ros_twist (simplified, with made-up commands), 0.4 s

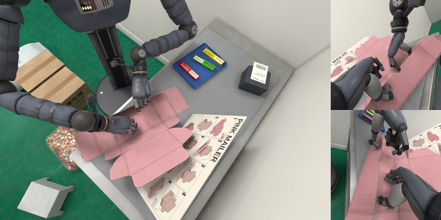R 487 -91 875, 1 0 -100, 27 96 0, 51, tips 15 16 124, 21 82 125, 4 81 125, -12 83 121, -27 85 109. L 443 7 926, 40 -15 -90, -84 32 -43, 27, tips 16 -18 106, 16 -78 108, 6 -44 74, -10 -40 66, -22 -39 59. Camera 716 -47 1617, -28 21 -94, 44 90 7

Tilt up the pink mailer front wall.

right_twist: {linear: {x: 0.000, y: 0.000, z: 0.000}, angular: {x: 0.00, y: 0.00, z: 0.00}}
right_gripper: {position: 0.054}
right_thumb: {thumb_x: 0.000, thumb_y: 0.000, thumb_z: 0.000}
right_index: {index_x: 0.000, index_y: 0.000, index_z: 0.000}
right_middle: {middle_x: 0.000, middle_y: 0.000, middle_z: 0.000}
right_ring: {ring_x: 0.000, ring_y: 0.000, ring_z: 0.000}
right_little: {little_x: 0.000, little_y: 0.000, little_z: 0.000}
left_twist: {linear: {x: -0.004, y: 0.000, z: -0.001}, angular: {x: 0.00, y: 0.00, z: 0.00}}
left_gripper: {position: 0.028}
left_thumb: {thumb_x: 0.000, thumb_y: 0.003, thumb_z: 0.000}
left_index: {index_x: 0.000, index_y: 0.000, index_z: 0.000}
left_middle: {middle_x: 0.000, middle_y: 0.000, middle_z: 0.000}
left_ring: {ring_x: 0.000, ring_y: 0.000, ring_z: 0.000}
left_little: {little_x: 0.000, little_y: 0.000, little_z: 0.000}
